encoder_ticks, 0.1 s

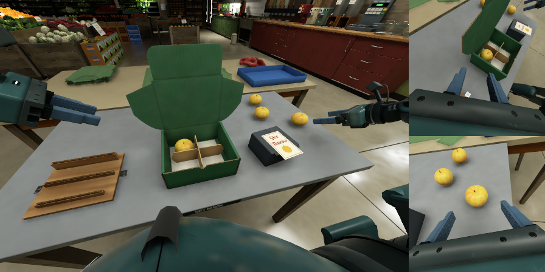R joints 87 101 -95 84 -49 42 -53, 446 -598 89, 76 22 -61, 28 -96 0, 96. L joints 102 73 -81 119 -62 60 -18, 425 179 235, 32 -67 -67, -90 -43 0, 44. Torso joints 282. Base. Head -13 43. Camera 110 -18 414, 71 -16 -69, -22 -98 0
3037,3198,968,3006,1490,2528,1442,96,3213,2882,1132,3406,1341,2736,1845,44,282,0,0,2048,1903,2540

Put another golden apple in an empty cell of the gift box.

3033,3183,961,2999,1495,2515,1440,96,3213,2881,1132,3405,1341,2736,1845,44,282,0,0,2048,1902,2540
